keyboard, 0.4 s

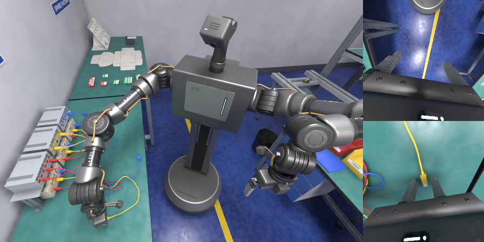R -309 856 212, -8 100 -3, 40 0 -92, 36. L 319 571 237, 0 100 0, 99 0 15, 110. Camera 883, 4 71 71, 100 -5 0

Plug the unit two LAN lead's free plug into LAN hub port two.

R> f9
